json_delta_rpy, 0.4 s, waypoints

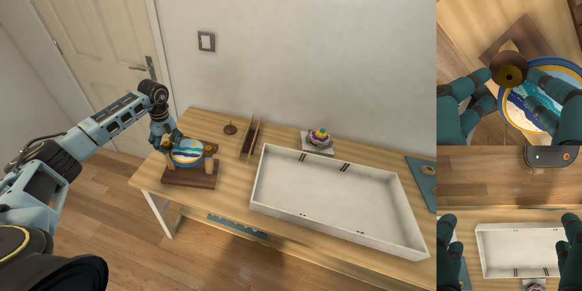R 308 -360 370, 0 0 -100, 0 100 0, 112, tips 19 -66 131, 19 66 131, -19 66 131, -19 -66 131. L 522 373 180, 0 -1 -100, 87 -49 0, 39, tips 18 27 131, 19 -27 131, -19 -26 131, -19 27 131. Base. Head 20 46. Camera 129 27 681, 65 24 -72, 34 -94 0

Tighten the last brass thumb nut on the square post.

{"right": {"position": {"x": 0.1, "y": 0.1, "z": 0.0}}, "left": {"position": {"x": 17.7, "y": 0.4, "z": -0.3}, "rotation": {"roll": 0.4, "pitch": -0.4, "yaw": 60.2}, "thumb": {"thumb_x": 0.0, "thumb_y": 0.1, "thumb_z": -0.1}, "index": {"index_x": 0.0, "index_y": -0.4, "index_z": -0.1}, "middle": {"middle_x": 0.0, "middle_y": -0.2, "middle_z": 0.0}, "ring": {"ring_x": 0.0, "ring_y": 0.2, "ring_z": 0.0}}, "base": {"forward": -0.1, "left": 0.1, "turn_left": 0.0}, "head": {"pan": -0.1, "tilt": 0.0}}
